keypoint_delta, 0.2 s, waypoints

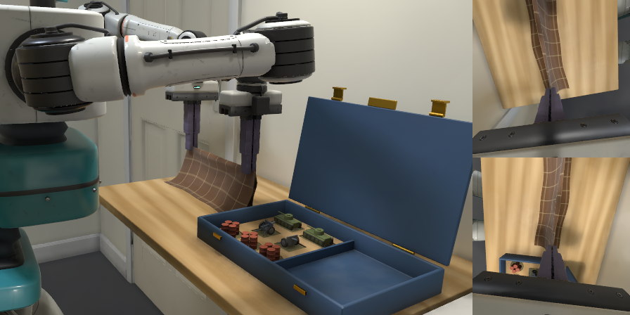R 35 262 1012, 0 100 0, 85 0 53, 2. L -108 263 1232, 0 100 -1, -85 -1 -53, 2. Base. Camera 364, 1 23 97, 100 -3 0

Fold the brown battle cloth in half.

R524478514504500502497500497 L523478514503500505496500500 B500500500
